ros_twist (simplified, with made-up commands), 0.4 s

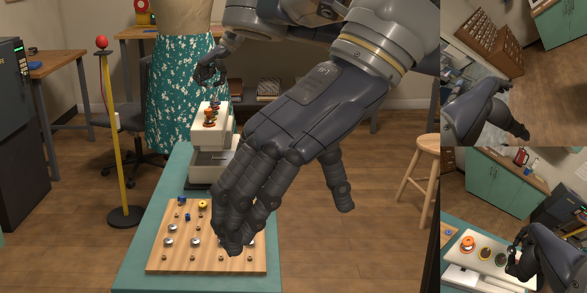R 455 -561 289, 2 13 -99, 98 -19 0, 11, tips 18 28 107, 18 63 109, 7 45 63, -10 43 56, -22 42 51. L 379 469 451, 0 0 -100, -96 -29 0, 96, tips 15 12 123, 21 -106 124, 4 -106 125, -13 -107 122, -28 -104 102. Base. Camera 437 805 661, 0 -92 -39, -100 2 -4

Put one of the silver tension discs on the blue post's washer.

right_twist: {linear: {x: -0.026, y: -0.222, z: -0.033}, angular: {x: 0.00, y: -0.01, z: -0.13}}
right_gripper: {position: 0.000}
right_thumb: {thumb_x: 0.000, thumb_y: 0.000, thumb_z: 0.000}
right_index: {index_x: 0.000, index_y: 0.000, index_z: 0.000}
right_middle: {middle_x: 0.000, middle_y: 0.000, middle_z: 0.000}
right_ring: {ring_x: 0.000, ring_y: 0.000, ring_z: 0.000}
right_little: {little_x: 0.000, little_y: 0.000, little_z: 0.000}
left_twist: {linear: {x: 0.000, y: -0.001, z: 0.000}, angular: {x: 0.00, y: 0.00, z: 0.00}}
left_gripper: {position: 0.096}
left_thumb: {thumb_x: 0.000, thumb_y: 0.000, thumb_z: 0.000}
left_index: {index_x: 0.000, index_y: 0.000, index_z: 0.000}
left_middle: {middle_x: 0.000, middle_y: 0.000, middle_z: 0.000}
left_ring: {ring_x: 0.000, ring_y: 0.000, ring_z: 0.000}
left_little: {little_x: 0.000, little_y: 0.000, little_z: 0.000}
cmd_vel: {linear: {x: 0.000, y: 0.000}, angular: {z: 0.000}}
